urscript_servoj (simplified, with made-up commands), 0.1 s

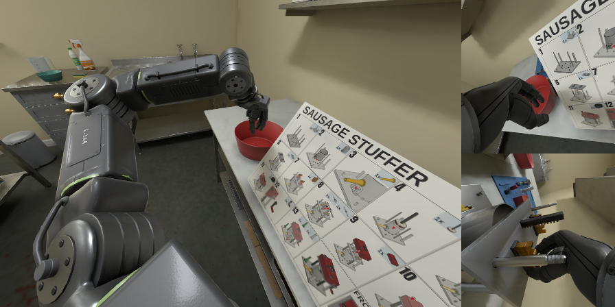R joints 92 70 -85 64 122 -50 -83, 629 -490 200, 53 -17 -83, 53 83 17, 21, tips 13 22 105, 20 56 105, 5 56 105, -8 34 55, -18 33 50. L joints 127 68 -107 118 82 -75 51, 493 270 257, -1 0 -100, -100 0 1, 21, tips 12 -23 105, 20 -56 106, 5 -56 106, -8 -34 55, -18 -33 50. Torso joints 641. Base. Head 41 40. Camera 118 54 520, 58 49 -65, 65 -76 0
right: servoj([1.5972, 1.2148, -1.4770, 1.1151, 2.1304, -0.8758, -1.4485])
right: rq_move(189)
right: set_thumb([0.013, 0.022, 0.105])
right: set_index([0.020, 0.056, 0.105])
right: set_middle([0.005, 0.056, 0.105])
right: set_ring([-0.008, 0.034, 0.055])
right: set_little([-0.018, 0.033, 0.050])
left: servoj([2.2145, 1.1852, -1.8656, 2.0568, 1.4349, -1.3095, 0.8900])
left: rq_move(190)
left: set_thumb([0.012, -0.023, 0.105])
left: set_index([0.020, -0.056, 0.106])
left: set_middle([0.005, -0.056, 0.106])
left: set_ring([-0.008, -0.034, 0.055])
left: set_little([-0.018, -0.033, 0.050])
set_torso([0.641])
set_base([0.000, 0.000, 0.0000])
set_head([0.7069, 0.7064])

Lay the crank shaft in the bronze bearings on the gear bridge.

right: servoj([1.6215, 1.2148, -1.4741, 1.1164, 2.1140, -0.8972, -1.4284])
right: rq_move(188)
right: set_thumb([0.013, 0.023, 0.105])
right: set_little([-0.017, 0.033, 0.049])
left: rq_move(189)
left: set_index([0.020, -0.055, 0.106])
set_head([0.7053, 0.7060])
